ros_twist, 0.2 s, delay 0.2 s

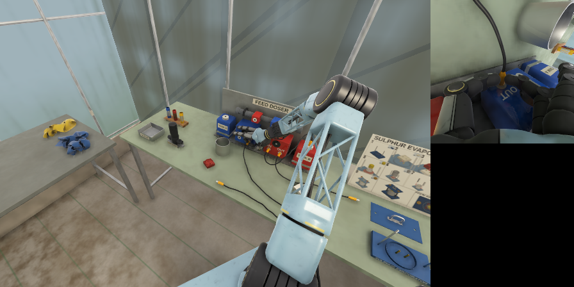R 774 -385 917, 61 27 -75, 57 51 65, 6, tips 0 -16 161, 30 116 164, 0 14 163, -30 116 164. Base. Head -23 41. Camera 17 172 1704, 70 -30 -65, -39 -92 0

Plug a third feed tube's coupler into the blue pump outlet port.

twist: {linear: {x: -0.008, y: 0.023, z: -0.006}, angular: {x: -0.09, y: -0.04, z: 0.12}}
gripper: {position: 0.000}
thumb: {thumb_x: 0.000, thumb_y: 0.005, thumb_z: -0.003}
index: {index_x: 0.000, index_y: 0.001, index_z: 0.000}
middle: {middle_x: 0.000, middle_y: -0.010, middle_z: -0.007}
ring: {ring_x: 0.000, ring_y: -0.006, ring_z: 0.006}
cmd_vel: {linear: {x: 0.000, y: 0.000}, angular: {z: 0.00}}
head: {pan: 0.00, tilt: 0.00}
